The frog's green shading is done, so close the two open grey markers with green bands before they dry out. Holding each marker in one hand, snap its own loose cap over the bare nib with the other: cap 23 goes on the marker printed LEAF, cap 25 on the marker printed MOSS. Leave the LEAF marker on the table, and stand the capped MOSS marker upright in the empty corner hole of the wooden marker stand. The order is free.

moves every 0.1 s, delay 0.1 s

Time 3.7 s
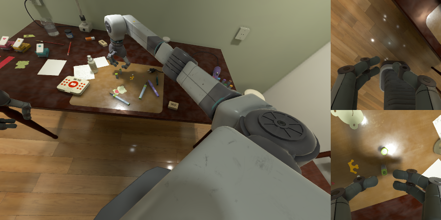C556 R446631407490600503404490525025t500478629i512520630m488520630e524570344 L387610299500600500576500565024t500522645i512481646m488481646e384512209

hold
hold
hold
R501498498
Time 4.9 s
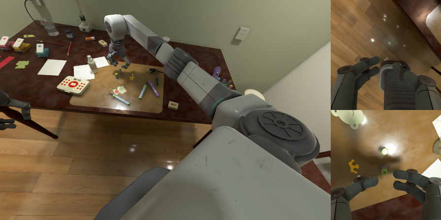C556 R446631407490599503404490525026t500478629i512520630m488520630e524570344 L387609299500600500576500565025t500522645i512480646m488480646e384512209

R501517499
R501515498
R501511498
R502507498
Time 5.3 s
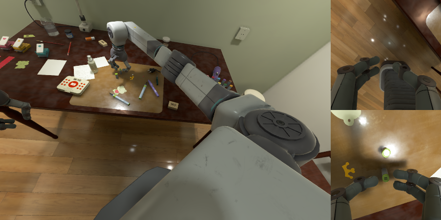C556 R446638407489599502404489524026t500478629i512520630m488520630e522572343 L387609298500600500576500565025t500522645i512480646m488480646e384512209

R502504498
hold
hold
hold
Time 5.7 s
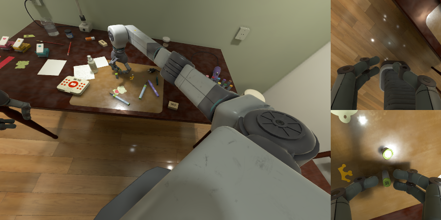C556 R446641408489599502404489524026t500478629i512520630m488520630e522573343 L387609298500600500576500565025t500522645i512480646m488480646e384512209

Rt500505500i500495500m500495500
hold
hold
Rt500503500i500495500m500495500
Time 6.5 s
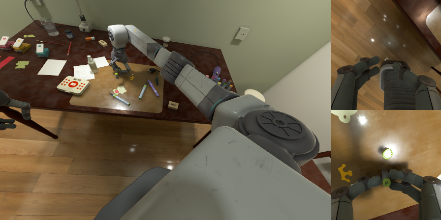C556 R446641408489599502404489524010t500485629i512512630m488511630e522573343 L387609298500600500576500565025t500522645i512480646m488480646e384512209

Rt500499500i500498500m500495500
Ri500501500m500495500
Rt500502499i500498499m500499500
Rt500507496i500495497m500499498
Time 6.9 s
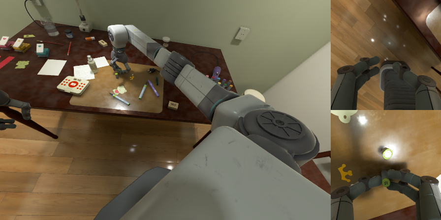C556 R446641408489599502404489524007t500485630i512510631m488507631e522573343 L387609298500600500576500565025t500522645i512480646m488480646e384512209

Rm500499498
Rt500506497m500497498
R501493498t500506497i500494497m500497498
R501486498m500496498
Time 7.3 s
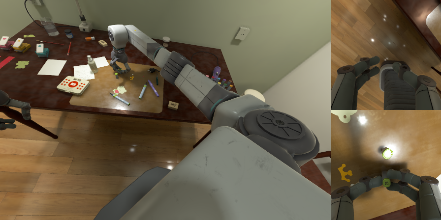C556 R446641408489599502404489524004t500487629i512510630m488507630e522573343 L387609298500600500576500565025t500522645i512480646m488480646e384512209

R500477494500498500500t500507497i500493497
R499469488500495500500
R496468480500490500500
R493476472500486500500
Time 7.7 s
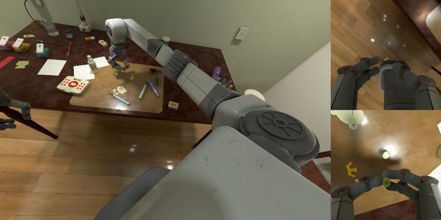C556 R445632405489599502403489520004t500488629i512510631m488506629e525571344 L387609298500600500576500565025t500522645i512480646m488480646e384512209

R491484467500482500500
R491490466500481500500
R490494466499482500500
R490496466499482500500
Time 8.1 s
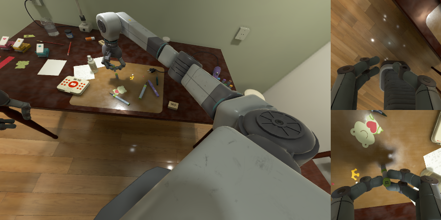C556 R442625393489599500401489496004t500488629i512510631m488506629e530574345 L387609299500600500576500565025t500522645i512480646m488480646e384512209

R490497466500482500500
R491499466500482500500i500491495m500499501
R491499466500482500500
R490498466500481500500
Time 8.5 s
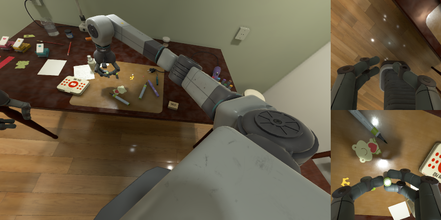C556 R437625378490599497405489469001t500489629i512510632m488504628e531576345 L387609299500600500576500565025t500522645i512480646m488480646e384512209

R490500466499481500500t500505497i500490493m500501501
R491506466499481500500
R491513467500482500500
R490519467500483500500
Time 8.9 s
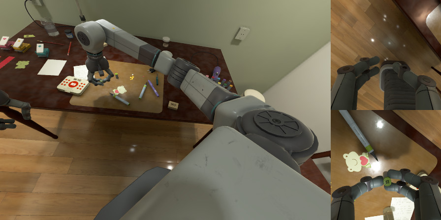C556 R433626363491599494418489444002t500489629i512510632m488504629e529579343 L387609299500600500576500565025t500522645i512480646m488480646e384512209

R492522473500486500500
R495523481500490500500
R498520490500494500500
R500515497
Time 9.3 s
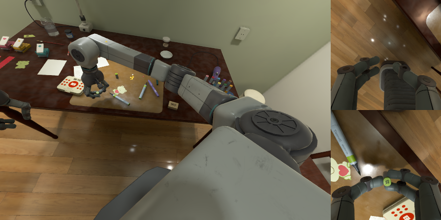C556 R430636352493599492432490428002t500489629i512510632m488504629e527583341 L387609299500600500576500565025t500522645i512480646m488480646e384512209

R501510499
R501505499
R501502499
Rt500506497i500489493 L501499499
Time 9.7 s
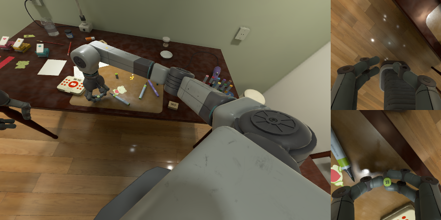C556 R429641351493599492434489426002t500488629i512510631m488504629e526585340 L387609299500600500576500565025t500522645i512480646m488480646e384512209

Rt500507497i500488492m500500501
Rt500508496m500499501
hold
Rt500504498i500493496
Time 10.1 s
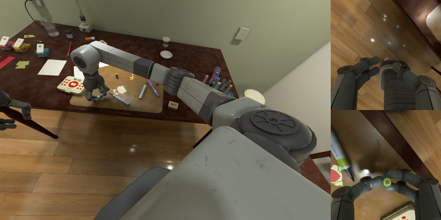C556 R429641351493599492434489426002t500488629i512510631m488504629e526585340 L387610299500600500576500565025t500522645i512480646m488480646e384512210

Rt500500499i500499500m500500499
Rt500499500i500501500m500501499
Rt500498500i500502500m500503500
Rt500497500i500503500m500503500
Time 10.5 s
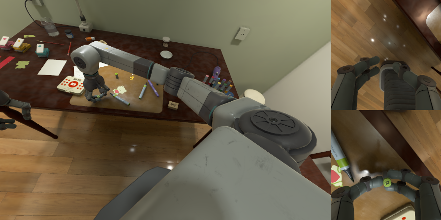C556 R429641351493599492434489426003t500488628i512511631m488504628e526585340 L387610299500600500576500565025t500522645i512480646m488480646e384512209

Rt500497500i500503500m500504500
Rt500492501i500509500m500514501
Ri500510500m500518502
Ri500509500m500518502
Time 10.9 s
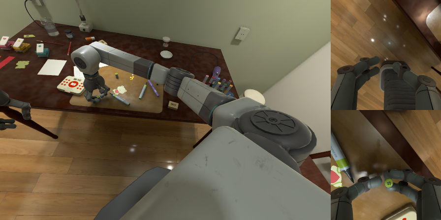C556 R429642351493599492433490426012t500484629i512515631m488509628e526585339 L387609299500600500576500565025t500522645i512480646m488480646e384512209

hold
Ri500500499m500501501
Ri500498499m500496500
R501495500i500497500m500495500
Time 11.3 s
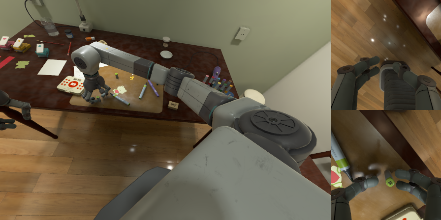C556 R429642351493599492433490426029t500478629i512523631m488525630e526585339 L387609299500600500576500565025t500522645i512480646m488480646e384512209

R502489500
R504484501500496500500
R509483503500491500500
R514487506501487501500 L503495501
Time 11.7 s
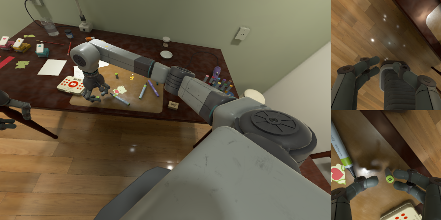C556 R430638351494599492435490425026t500478629i512521631m488521630e527584340 L387609299500600500576500565025t500522645i512480646m488480646e384512209

R517493508501484501500 L506488505500500501500
R518497508501482500500 L511477512500499501500
R519498508501482500500 L516466519499498501500
R519498508501482500500 L521461524499498501500
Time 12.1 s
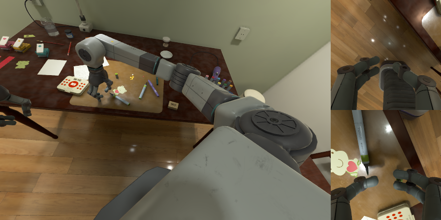C556 R436635355495600492454490412025t500478629i512521631m488521630e532582343 L389605301500600500575500566025t500522645i512480646m488480646e386510211

R518498508501481500500 L525463527499498501500e520489527
R517497508501482501500 L527474531499498501500e522494533
R518497508501482501500e511500502 L530487536499497501500e524502541
R518498507501482500500 L534496539499497501500e528508547
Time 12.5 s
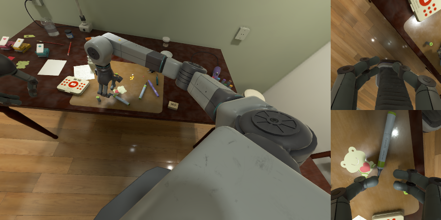C556 R444634359496600492481492402025t500478629i512521631m488521630e539581345 L399590314498600498573503568025t500522645i512480646m488480646e393506221

R518498507501482500500 L535499541499497502500
R518496508501482500500 L534500539499497502500
R518497507501482500500 L532503536499497502500
R517497507501482500500 L526514530500497501500
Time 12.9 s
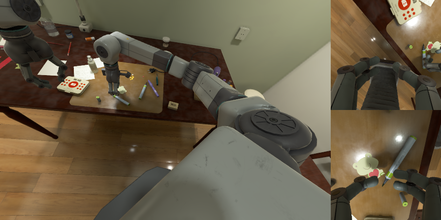C556 R452634362498600493509493401025t500478629i512521631m488521630e545580346 L414590332496600495570506571025t500522645i512480646m488480646e406510240

R517497507501482500500 L520529523500498501500e523526530
R517497507501482500500 L515541518e520530525
R517497507501482501500 L513546515500499501500e518535523
R518497507501481501500 L513549514e520538523
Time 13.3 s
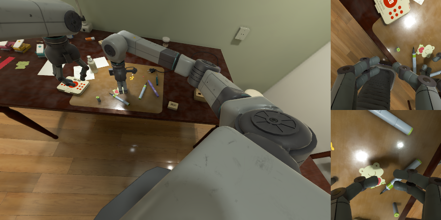C556 R460634367500600494538495408025t500478629i512521631m488521630e553578347 L423605344495600494567508573025t500522645i512480646m488480646e417524255

R519498508501481500500 L513550513500499500500e521541521
R518497508502482500500 L511540511501499500500e517538516
R517497507502482500500 L507528507501499501500e512533511
R517497506501482500500 L504514503e507524506
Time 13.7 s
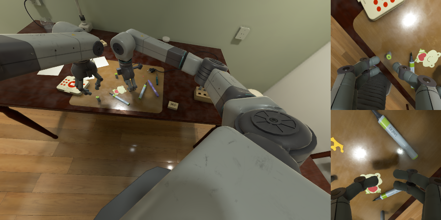C556 R468633370500600496563497422025t500478629i512521631m488521630e560576348 L429624350494600493566509574025t500522645i512480646m488480646e424538261

R518497507501482500500
R517496507501482501500 L500499498
R518497507501482501500
R518498508501482500500
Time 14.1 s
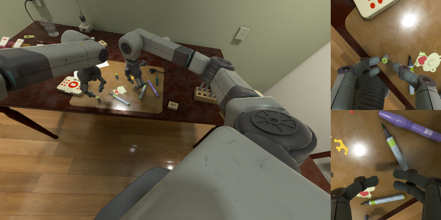C556 R475633374500600497580498440025t500478629i512521631m488521630e565574348 L429627351494600494566509575025t500522645i512480646m488480646e424540262

R517497508501481500500
R516497507501482500500
R517497507501482500500
R515497506501485500500
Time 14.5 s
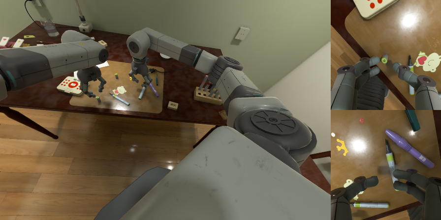C556 R483632378501600499595499467025t500478629i512521631m488521630e572572347 L429627351494600494566509575025t500522645i512480646m488480646e424540262

R510497504501490500500
R506498501501494500500
hold
hold
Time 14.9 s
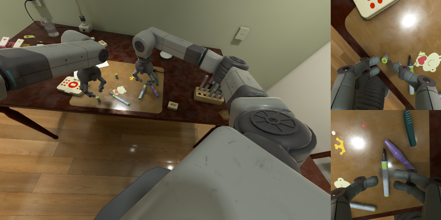C556 R487632380501600500598500480025t500478629i512521631m488521630e575571347 L429627351494600494566509575025t500522645i512480646m488480646e424540262

hold
hold
hold
R499498499 L499498497
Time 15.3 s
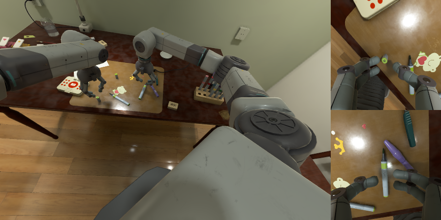C556 R487632380501600501598499481025t500478629i512521631m488521630e575571347 L429627351494600494566509575025t500522645i512480646m488480646e424540262

hold
hold
hold
R499504496 L500499496504505498500
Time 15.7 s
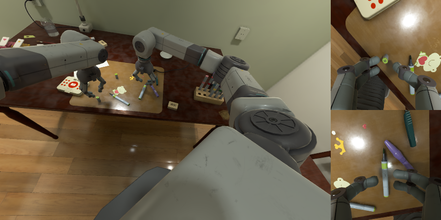C556 R487632380501600501598499481025t500478629i512521631m488521630e575571347 L429627351494600494566509575025t500522645i512480646m488480646e423540262

R498511494500500501500 L499500493507511496500
R497519491499500501500 L498500491509514495500
R497524491 L499500491509516495500
R498522494 L499499494506523498500
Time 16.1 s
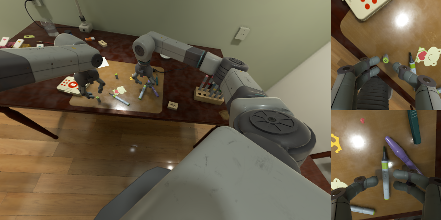C556 R486637378500600500598500481025t500478629i512521631m488521630e575573346 L428628349498600503576500566025t500522645i512480646m488480646e414536257

R500517497 L500499497502532501500e495505498
R501511499 L501499499501541503500
R501506499 L501499499501547504500
L500499498500551504500e499511501
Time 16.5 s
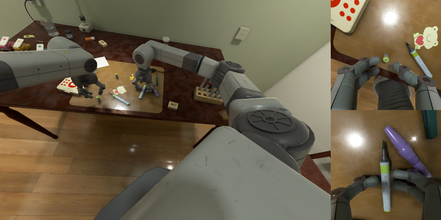C556 R486645377500600499598500481025t500478629i512520630m488521630e574576346 L429627348501600509597497525025t500522645i512480646m488480646e409536254

Ri500499500m500499500 L499499498500553504500
Rt500502499i500498500m500498500 L500498499500553504500e500509501
Rt500503498i500497499m500497499 L500499499501553505500
Rt500502499i500498500 L500498499501552505500e500507501
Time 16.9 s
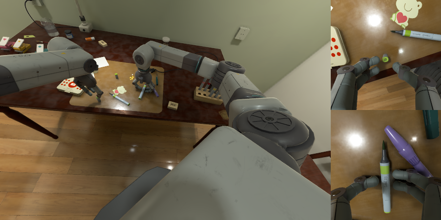C556 R486645377500600500598500481022t500480628i512519629m488519630e574576346 L429628348501600508581504442025t500522645i512480646m488480646e407540253

Rt500501500i500500501 L499499498500550504500
Rt500500501i500502501m500501501 L500498498500543503500
Rt500499501m500502501 L500499498501536503500e500507501
L500500499501524502500
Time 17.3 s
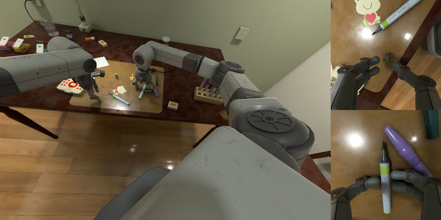C556 R486646377500600500598500481019t500481628i512517629m488517629e574576346 L429628348501600508531507405025t500522645i512480646m488480646e406542253

Rt500498501m500502501 L500501499500513501500
Ri500502501 L500504499500511501500
L500507499500513501500
L500510498500513501500
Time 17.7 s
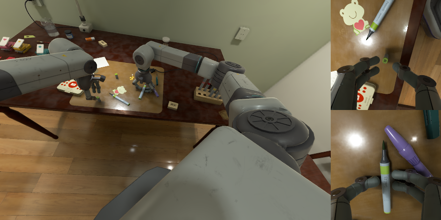C556 R486646377499600500598500481021t500480628i512518629m488518629e574576346 L428629349501600508503508400025t500522645i512480646m488480646e406543253

L501511498501510501500e504507503
L501511498501506501500e505506504
L500509499
L499508498
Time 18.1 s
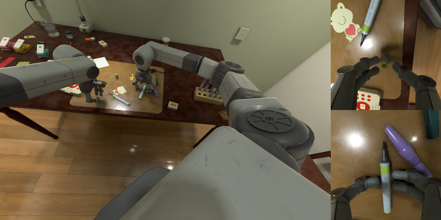C556 R485646378499600500598500481022t500480628i512519629m488519629e574576346 L429635348501600509488509401025t500522645i512480646m488480646e407547253

L499504499
hold
Rt500499501
Ri500501501
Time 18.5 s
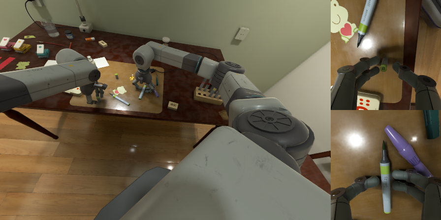C556 R485646377499600500598500481022t500480628i512519629m488519629e574576346 L428637349501600509488509401025t500522645i512480646m488480646e407548254

hold
Rt500500501i500498501m500499501 Lt500497500i500502500m500502500
Rt500503499i500496500m500496500 L499499500500498500500t500495500i500504500m500504500
Rt500507498i500494499m500494499 L498499501500496500500
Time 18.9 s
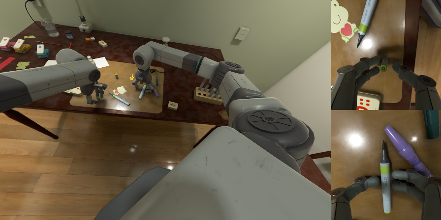C556 R485646378499600500598500481022t500480629i512519629m488519629e574576346 L428637349501600509488509401024t500521645i512480646m488480646e407548254

Rt500509496i500493497m500493497 L499498500500497500500t500495500i500504500m500504500
Ri500494498m500494498 Lt500495500i500504500m500504500
Rt500506498i500495499m500495499 L500498498t500495500i500504500m500504500
Ri500495499m500495499 Lt500495500i500504500m500504500
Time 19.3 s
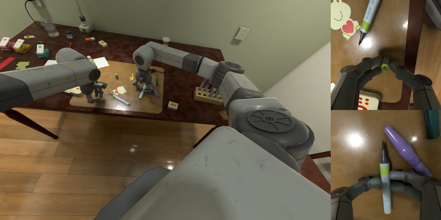C556 R486646377500600500598500481011t500485627i512513628m488514628e574576346 L428637349500600509492509401013t500515645i512485646m488485646e408548254

Rt500506498i500494499m500494499 Lt500495500i500504500m500504500
R500498499t500507497 Lt500499500i500499500m500504500
R499492499i500493498m500494498 L500495499t500501500i500499500m500504500
R499484498501499501500t500508497m500493498 L500491499t500498499i500502499m500501500
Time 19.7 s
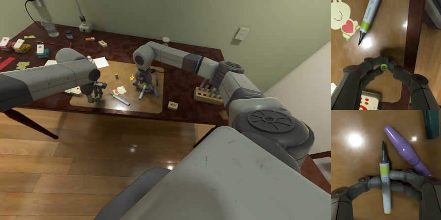C556 R486646377500600500598500481011t500485628i512513629m488513629e574576346 L428637349500600509492509401006t500511646i512487647m488489647e408548254

R498478496503496503500 L500483498500499500500t500493498i500505499m500502499
R496477494506493505500 L501478497500497500500t500490496i500507498m500503498
R494481493508490507500 L500476498500495500500t500493497i500505498
R492487492509488508500 L501478498500493500500t500494497i500506498m500505498e503489501
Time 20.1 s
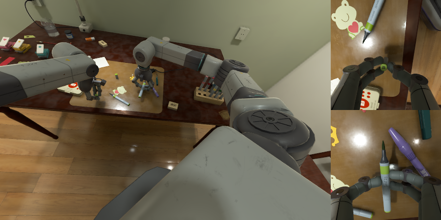C556 R484639376495600504599505486010t500486628i512513630m488513630e577573346 L428631349500600509494509401004t500510645i512487647m488490647e407545253

R492490492510487508500 L501481499500490500500e504489502
R493490492510487508500t500508496i500492497m500492496 L501484499500489500500
R492490491510487509500 L501485498500488500500t500493497
R491489492510488509500 L501483498500487500500
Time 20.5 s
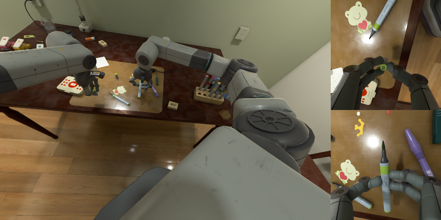C556 R481634373481597516598518507010t500486628i512513630m488513630e584571344 L428623349499600508507508401004t500510645i512488647m488490646e407539252

R491490491510488509500 L501484498500487500500
R491491491510487509500 L501485499500488500500i500507497
R490491490510487509500 L501485499500488500500
R490491491510488509500 L501485498500488500500m500505498
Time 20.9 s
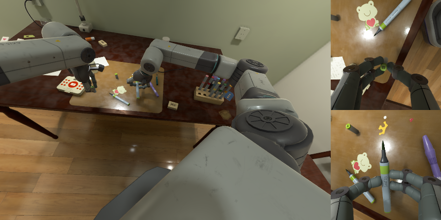C556 R476630370464590525591528529010t500486628i512513630m488513630e590569342 L429617349497600508527508404004t500510645i512488646m488490646e407536252

R490491490510487509500 L501484498501488500500t500492497e504492501
R490491490511487509500 L501484498501488500500e505491501
R489492490511487509500 L501484498500488500500e506493502
R489493490510488509500 L501485498500487500500
